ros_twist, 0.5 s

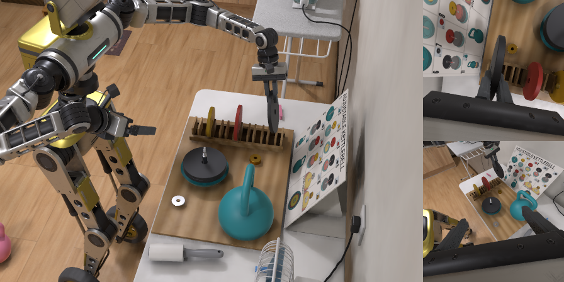R 354 -211 1185, 27 75 -60, 96 -24 13, 110. L 572 300 959, 26 -26 -93, -96 -20 -22, 12. Base. Camera 998 -1165 2204, -29 66 -69, 91 41 0

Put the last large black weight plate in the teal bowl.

right_twist: {linear: {x: 0.000, y: 0.000, z: 0.000}, angular: {x: 0.00, y: 0.00, z: 0.00}}
right_gripper: {position: 0.110}
left_twist: {linear: {x: -0.100, y: -0.104, z: -0.004}, angular: {x: 0.10, y: -0.68, z: -0.11}}
left_gripper: {position: 0.000}
cmd_vel: {linear: {x: 0.000, y: 0.000}, angular: {z: 0.000}}
